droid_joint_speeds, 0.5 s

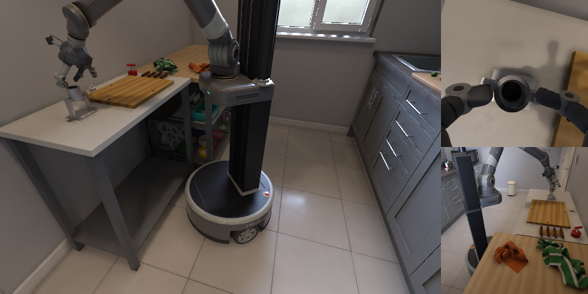R joints -38 37 -58 101 27 40 74, 713 -107 1006, 42 -23 -88, -46 -89 1, 50, tips 0 -38 160, 30 124 158, 0 35 161, -30 124 157. Torso joints 718. Base. Camera 479 989 1315, -32 -76 -56, -93 38 1

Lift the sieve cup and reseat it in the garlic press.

[0.06, -0.13, 0.14, 0.15, 0.15, -0.32, -0.19, 0.67, 0.000, 0.000, 0.000, 0.000, 0.000, 0.000, 0.000, 0.000, 0.000, 0.000, 0.000, 0.000, 0.000, 0.000, 0.000, 0.000]
